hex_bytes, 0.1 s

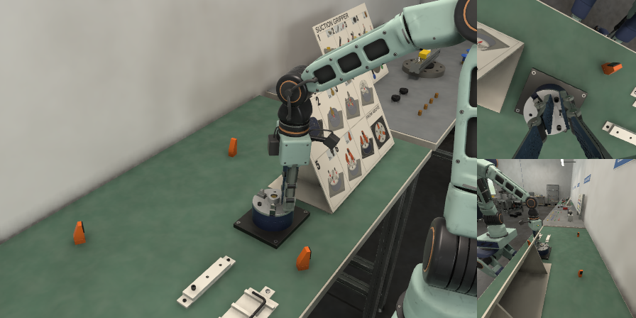R 114 639 824, -1 100 0, 5 0 -100, 15. Base. Camera 1573, 0 54 84, 100 0 0

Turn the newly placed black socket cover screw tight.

7FC8057C77FD8016E6D4F800800800
